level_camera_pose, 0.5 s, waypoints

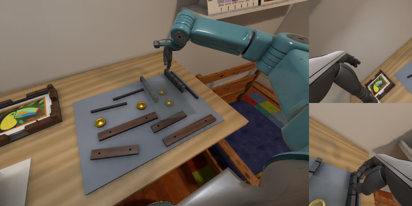R 64 341 543, -2 100 -1, -9 1 100, 21, tips 15 29 125, 23 64 126, 6 65 125. L -297 -25 77, -15 95 27, 44 31 -84, 96, tips 15 12 123, 21 -106 124, 4 -106 125. Base. Head -28 49. Camera 457, 0 75 66, 100 0 0
R516585386498600499491501600021t500500500i500500500m500500500 L426494269485595527544531416096t500500500i500500500m500500500 B500500500 E500500

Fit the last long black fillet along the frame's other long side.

R522585381498600499457500590021
